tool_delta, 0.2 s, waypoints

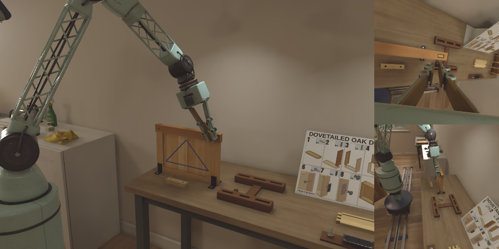R 108 416 1363, 40 91 -11, 78 -41 -47, 14. Base. Camera 673, 0 26 97, 100 0 0

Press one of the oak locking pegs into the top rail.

R509500501500501500486 B500500500
